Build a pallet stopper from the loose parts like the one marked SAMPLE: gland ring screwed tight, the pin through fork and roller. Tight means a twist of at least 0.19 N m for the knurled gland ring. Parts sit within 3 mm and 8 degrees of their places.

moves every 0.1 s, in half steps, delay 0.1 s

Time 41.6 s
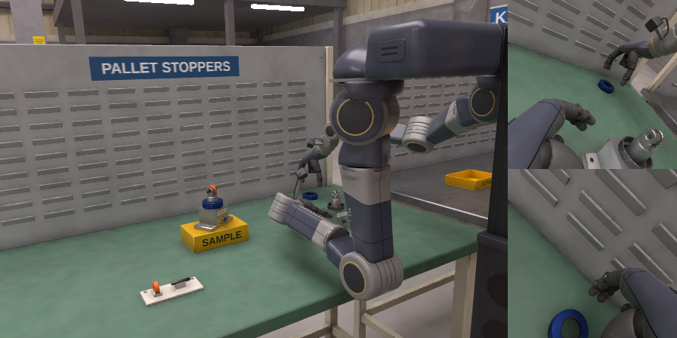C512 R551595620501600499436501577080t515499625i524594625m506594625r490540566l479539559e625543548 L545597538579542545549500413088t515505624i524402626m507401626r490460566l479461560e553590424

L502500498
hold
hold
R500510498502500502500 L512504505t500495500i500503500m500503500
R500524498 L527512513t500494500i500504500m500504500
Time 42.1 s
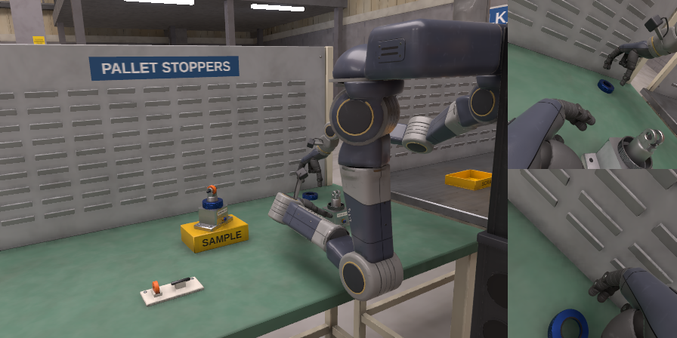C512 R551595620501600499436501577080t515499625i524594625m506594625r490540566l479539559e625543548 L545597538579542545549500413088t515505624i524402626m507401626r490460566l479461560e553590424

R502538498 L538520520m500504500
R500548498t500504500i500496500m500496500 L544522522t500499500i500499500m499500500
R500542498i500495500m500495500 L540520520500500502500t500492501i500503500m500504500r500500499l500500499
R500528498t500504500i500495500m500495500 L531514515t500500501i500502500m500502500r499500500l500501500
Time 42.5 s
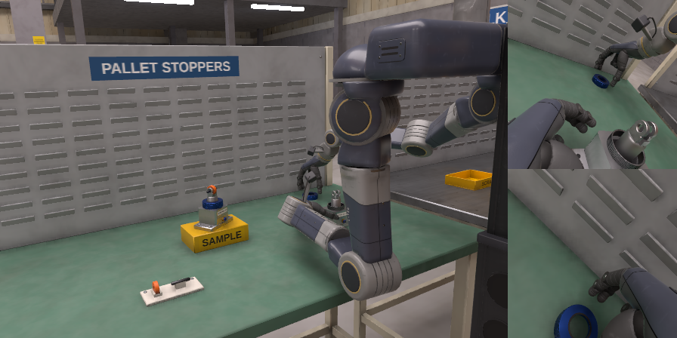C512 R551602621500600500436500577080t515499625i524594625m506594625r490540566l479539559e624546546 L551600542579542544549500413078t515499624i524406626m507405626r490460566l479461560e552590424

R500512496t500503500i500498500m500498500 L516506506500500500500t500495500i500501500m500502500l500500499
Rt500514500i499494500m500494499r500500498l500501498 L506502499t500504500i500500499r500500501l501500500
Rt500503500i500498500m500498500r499500500l500501500 Lt500503499
Rt500510500i500493500m500494500r500500498l500500499 L500498498t500499500i500502500m500504500
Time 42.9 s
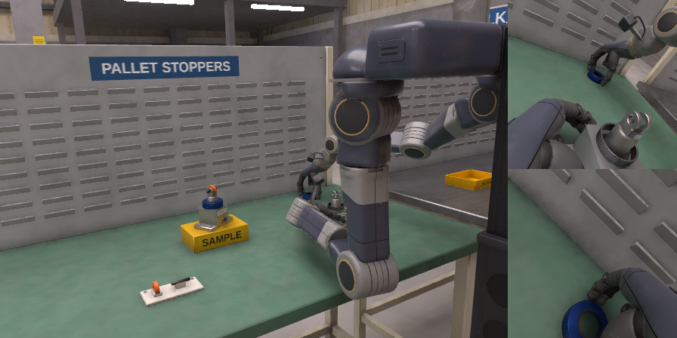C512 R551608620500600500436500577069t515505625i524588625m506588625r490540566l479539559e622547545 L557603545579543544549500413073t515495625i524407626m506407626r490460566l478461559e551590424

Rt500503500m500495500r500500501l500500501 Lt500498499i500506500
Ri500495500m500495500 Lt500497500m500505500
Rt500503500i500498500m500498500 Lt500497500i500505500m500505500
Rt501516498i499493500m500493499r500500498l501500499 Lt500495500i500506500m500505500
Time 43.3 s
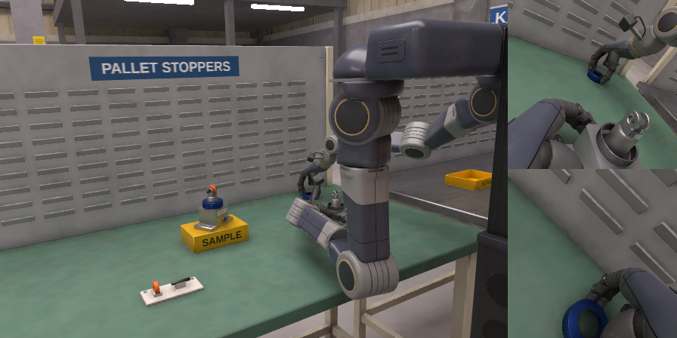C512 R551608621500600500436500577055t515512625i524583625m506583625r490540565l478539559e622547545 L557603545579542544549500413069t515495624i523412625m506411626r490460566l479461559e551590424

Rt502529494i499487498m500488497r500500497l501500497 Lt500496500i500506500m500505500
Rt502532493i499485498m500486497r500500497 Lt500496500i500501500m500500499
Rt502532492i499482497m499483496r500500497l501500498 Lt500495500i500503500m500503499
Rr500500497l501500498 Lt501482499i499509500m500509499r500500498l500500498
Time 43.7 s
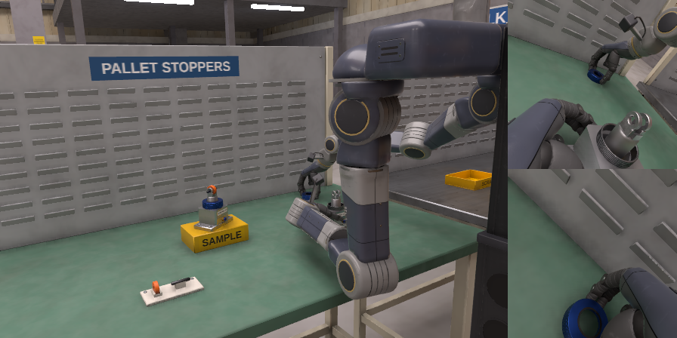C512 R551608621500600500436500577052t515515624i524582625m506581625r490540563l479539557e622547545 L557603545579542544549500413062t515492625i524416625m506415626r490460566l479461559e551590424

Rr500500497l500500498 Lt502471496i499516499m500515498r500500497
Rm500484496r500500497l500500498 Lt502469494i499517498m500516496r500500497l500500497
Lt502468494i499518498m499517496r500500497
Rr500501498l500501498 Lr500500497l501499498
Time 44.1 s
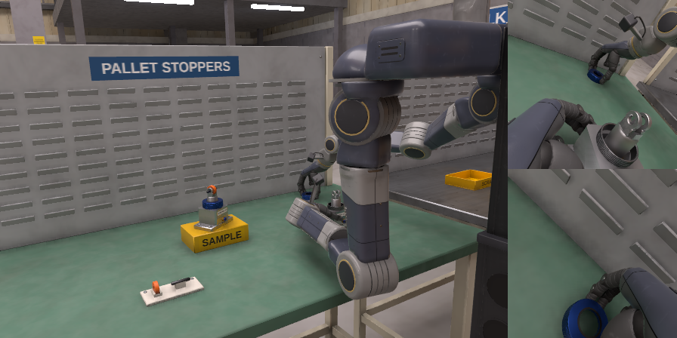C512 R551608621500600500436500577052t515515625i524581625m506581625r490540559l479540554e622547545 L557603545579542544549500413058t515490625i524417625m506416625r490460563l479461556e551590424

Lr500500497l501499498
Lr500500497l500499498
Rr500501498l500501499
Lr500499497l500500498
hold
R500496496r499502499l500501499 Ll500499498
hold
Lr499499499l500499499
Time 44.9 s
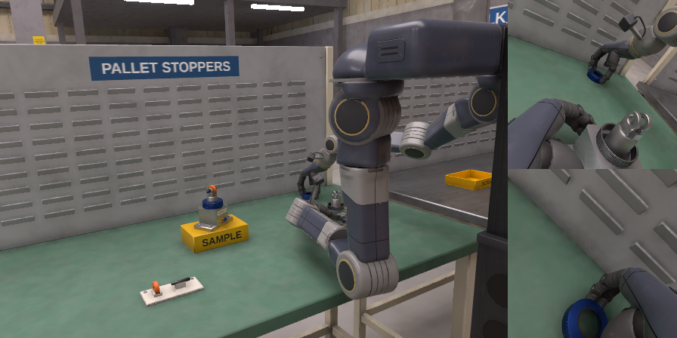C512 R551608620500600500436500577052t515515625i524581625m506581625r490543556l478542551e622547545 L557603545579542544549500413058t515490625i524417625m506416625r491459557l478459552e551590424

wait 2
R502480496 Lr500498499
R503462494
R503450486
R505444474500494500500e533494509
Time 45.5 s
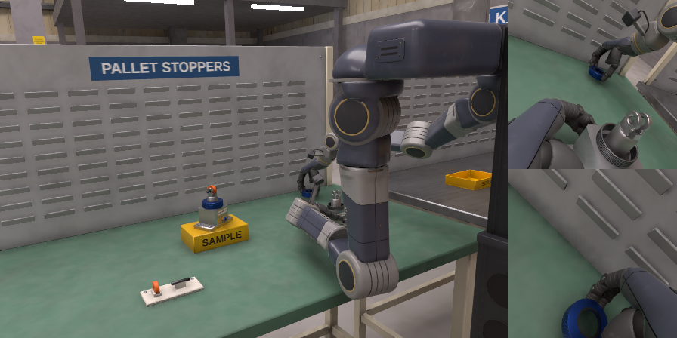C512 R551604620500600500436500577052t515515625i524581625m506581625r490543556l478542551e624546546 L557603545579542544549500413058t515490625i524417625m506417625r490457556l478458551e551590424

R506450462500472500500e537498508
R509460453500450500500e534504503
R509468447500440500500e528506501
R507472444500438500500e520504500
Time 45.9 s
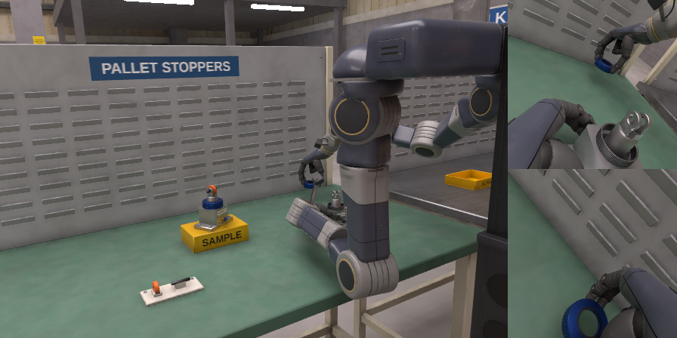C512 R551594614500600501426499567052t515515625i524581625m506581625r490543556l478542551e633547547 L557603545579542544549500413058t515490625i524417625m506416625r490457556l478458551e551589424

R508474442498438500500e512500501
R508476440498436500500e506496503
R508474442500438500500
R506474442500438500500
